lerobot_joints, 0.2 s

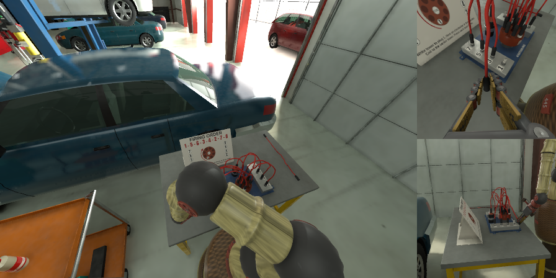R joints -42 -5 70 103 -65 44 -26, 370 70 120, 32 -56 -76, -80 -59 9, 17. Torso joints 384. Base. Camera 51 169 1010, 66 -23 -71, -32 -95 0
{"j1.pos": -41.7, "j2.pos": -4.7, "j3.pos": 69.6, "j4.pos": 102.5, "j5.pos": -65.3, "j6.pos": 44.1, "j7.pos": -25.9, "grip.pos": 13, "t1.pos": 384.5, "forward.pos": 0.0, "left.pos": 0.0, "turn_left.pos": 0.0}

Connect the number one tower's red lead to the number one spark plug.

{"j1.pos": -43.9, "j2.pos": -3.5, "j3.pos": 70.5, "j4.pos": 100.9, "j5.pos": -63.6, "j6.pos": 53.5, "j7.pos": -19.3, "grip.pos": 0, "t1.pos": 384.5, "forward.pos": 0.0, "left.pos": 0.1, "turn_left.pos": 0.0}
